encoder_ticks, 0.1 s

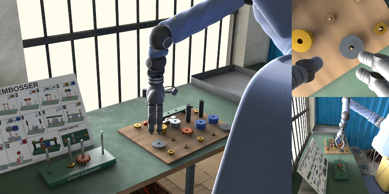R joints 118 30 -116 121 -68 14 40, 643 -101 913, 0 0 -100, -74 67 0, 56, tips 0 -40 176, 15 39 178, -15 38 178. Torso joints 591. Camera -291 751 1581, 70 -60 -40, -65 -76 0
3388,2393,725,3422,1273,2212,2500,56,0,-40,176,15,39,178,-15,38,178,591

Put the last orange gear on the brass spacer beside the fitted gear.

3397,2461,699,3453,1264,2199,2507,56,0,-40,176,15,39,178,-15,38,178,590
